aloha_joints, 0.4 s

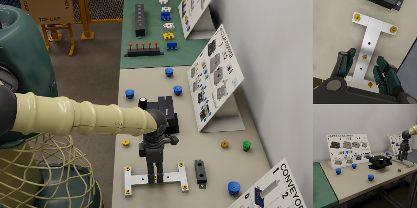R joints 141 46 22 118 -68 -54 36, 638 -330 55, 0 0 -100, 14 -99 0, 60. Torso joints 591. Camera 728 -1095 1017, -7 76 -65, 100 7 -3
[2.456, 0.800, 0.389, 2.059, -1.185, -0.947, 0.630, 0.53, 0.591]

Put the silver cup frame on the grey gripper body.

[2.418, 0.788, 0.377, 2.057, -1.213, -0.904, 0.647, 0.53, 0.592]
